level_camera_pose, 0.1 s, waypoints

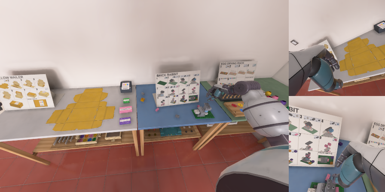R 519 557 569, -28 96 6, 21 0 98, 13, tips 21 35 153, 23 82 154, 9 54 92. L -613 317 235, 0 100 1, 32 1 -95, 36, tips 21 -30 154, 30 -86 154, 5 -87 154. Base. Camera 711, 0 69 73, 100 0 0
R630639392472596506521500598013t500500500i500500500m500500500 L347579309500600501532501405036t500500500i500500500m500500500 B500500500

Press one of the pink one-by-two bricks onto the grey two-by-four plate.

R630640396476597498491500600015t500498500i500502500 Li500499500
